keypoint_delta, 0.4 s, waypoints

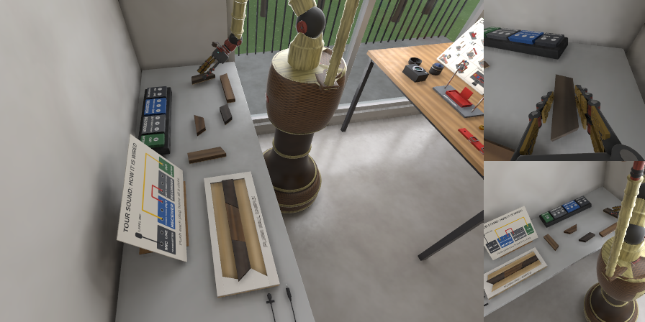R -235 902 1451, -72 58 -37, -48 -3 88, 48. Base. Camera 960, 0 77 64, 100 0 0

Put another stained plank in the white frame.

R513449382519501487513502461 B500500500
